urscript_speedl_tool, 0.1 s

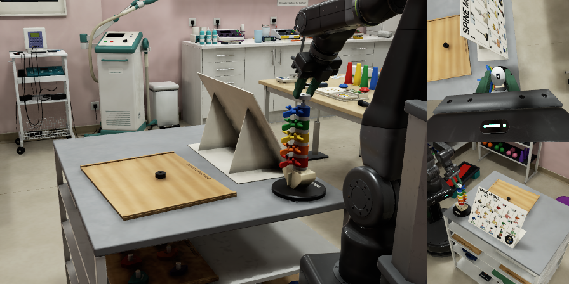R 238 247 1277, -21 84 50, 92 0 40, 32. Base. Camera 528, 0 29 96, 100 0 0

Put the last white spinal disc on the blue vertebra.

speedl(in_tool([-0.016, -0.001, 0.021, 0.00, 0.00, 0.00]), a=5)
rq_move(205)
set_base([0.000, 0.000, 0.00])
